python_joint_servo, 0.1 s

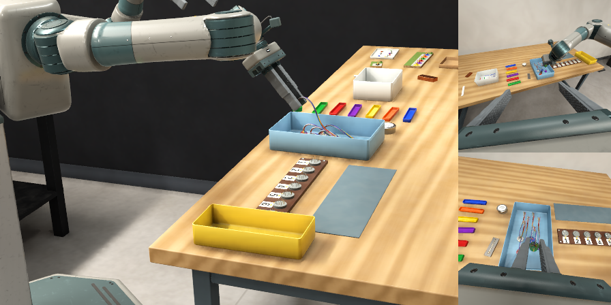R joints 100 55 -103 119 -122 104 120, 609 -432 912, 34 -55 -77, -85 -52 -1, 24. L joints 67 22 -28 120 -98 89 17, 564 -4 1121, 27 -80 -54, -92 -38 11, 128. Torso joints 596. Camera -455 -1968 1492, 45 82 -35, 86 -50 -5
right.servo_j([1.750, 0.967, -1.802, 2.085, -2.129, 1.811, 2.088])
right.gripper.move(0.024)
left.servo_j([1.170, 0.389, -0.480, 2.090, -1.715, 1.561, 0.293])
left.gripper.move(0.128)
torso.move(0.596)

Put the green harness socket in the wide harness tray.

right.servo_j([1.735, 0.967, -1.807, 2.084, -2.142, 1.802, 2.095])
right.gripper.move(0.000)
